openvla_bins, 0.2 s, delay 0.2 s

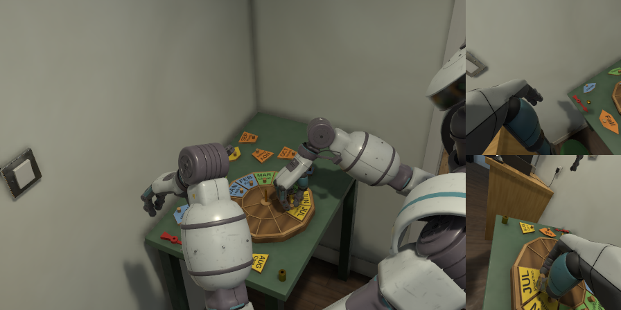R 186 156 1644, 9 80 59, -92 30 -27, 1, tips 21 42 153, 24 72 155, 9 55 79. L -133 149 1270, 8 78 62, 86 26 -43, 119, tips 21 14 152, 30 -130 154, 6 -130 154. Base. Camera 1205, -8 -78 -62

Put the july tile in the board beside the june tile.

128 128 128 128 128 128 13 128 125 128 128 130 128 128 128 128 128 128 128 128 128 128 255 128 128 128 128 128 128 128 128 128 128 128 128
